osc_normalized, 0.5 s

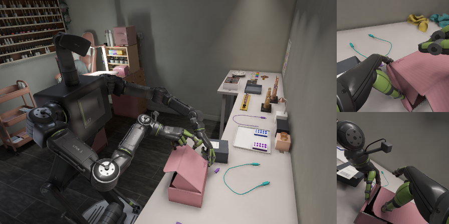R 526 62 191, 46 14 -88, 88 1 47, 96, tips 15 -11 123, 24 104 125, 6 104 126, -10 40 66, -22 39 59. L 589 102 84, -28 -54 -79, -96 19 21, 96, tips 15 10 123, 24 -104 125, 7 -104 125, -10 -40 66, -21 -39 59. Base. Camera 713 -700 774, -29 84 -46, 95 30 -5

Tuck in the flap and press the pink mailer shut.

[0.115, 0.002, -0.183, -0.003, -0.113, 0.005, -0.83, 0.000, 0.000, 0.000, 0.000, 0.000, 0.000, 0.000, 0.000, 0.000, 0.000, 0.000, 0.000, 0.000, 0.000, 0.000, -0.005, 0.001, 0.005, 0.000, 0.000, 0.000, -0.99, 0.000, 0.000, 0.000, -0.006, -0.005, -0.004, 0.000, 0.000, 0.000, 0.000, 0.000, 0.000, 0.000, 0.000, 0.000, 0.000, 0.000, 0.000]
